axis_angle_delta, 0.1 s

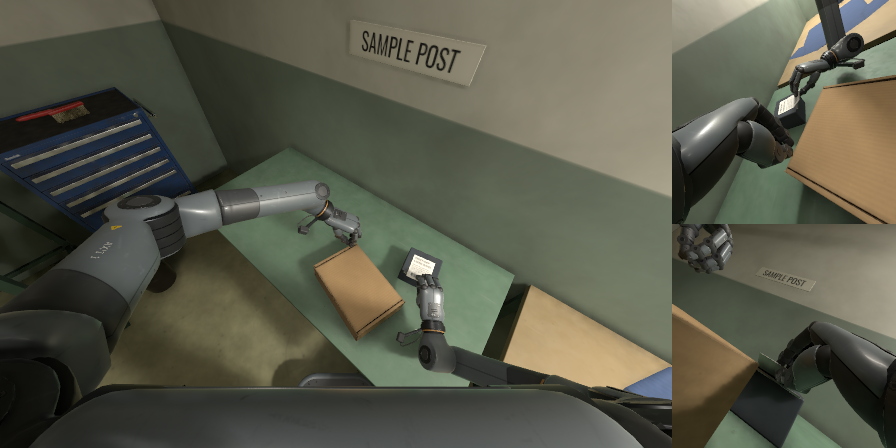R 436 -280 94, 86 -10 -51, 50 -8 86, 0, tips 17 41 122, 24 55 124, 6 53 124, -13 50 121. L 536 -44 178, -3 -17 -99, 14 98 -17, 0, tips 16 -41 123, 24 -52 124, 6 -51 125, -13 -51 121. Base. Head 0 52. Camera 125 0 800, 61 0 -79, 0 -100 0

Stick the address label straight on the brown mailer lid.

right position: 0.2 -0.1 0.6; rotation: -0.84 -0.50 -0.21 0.1; gripper: 0.0; thumb: 0.1 1.0 -0.4; index: -0.1 -0.7 -0.3; middle: 0.0 -0.3 -0.1; ring: 0.0 0.1 0.0
left position: 0.0 0.0 0.0; thumb: 0.1 -0.3 -0.1; index: 0.0 0.3 -0.1; middle: 0.0 0.1 -0.1; ring: 0.0 0.0 0.0
base: 0.0 0.0 0.0
